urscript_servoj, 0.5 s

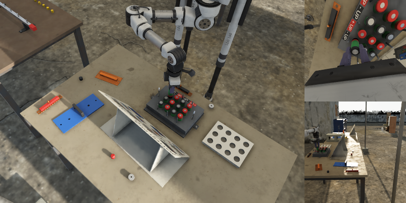R joints 68 91 -86 131 -87 93 -57, 602 -18 909, 0 0 -100, 87 50 0, 25. Torso joints 628. Base. Camera 1340 180 1839, -54 -22 -81, -42 91 3
servoj([1.1897, 1.5851, -1.5042, 2.2836, -1.5158, 1.6151, -0.9996])
rq_move(198)
set_torso([0.628])
set_base([0.000, 0.000, 0.0000])

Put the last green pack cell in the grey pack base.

servoj([1.1893, 1.5782, -1.5211, 2.2852, -1.5323, 1.6064, -0.9985])
rq_move(255)
set_base([0.000, 0.000, 0.0003])
